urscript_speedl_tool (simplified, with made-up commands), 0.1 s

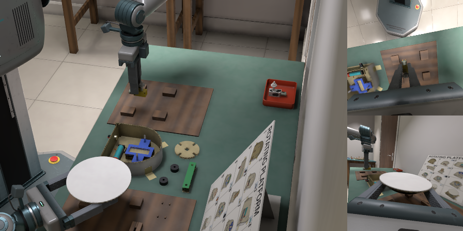R -201 995 973, 82 0 57, 57 0 -82, 114. L -137 1020 1412, 0 100 0, 27 0 96, 18. Base. Camera 1093, -1 63 78, 100 2 0

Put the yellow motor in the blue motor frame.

right: speedl(in_tool([0.001, 0.001, -0.003, 0.00, 0.00, 0.03]), a=5)
right: rq_move(33)
left: speedl(in_tool([-0.063, -0.099, -0.036, 0.01, 0.00, 1.59]), a=5)
left: rq_move(255)
set_base([0.000, 0.000, 0.00])
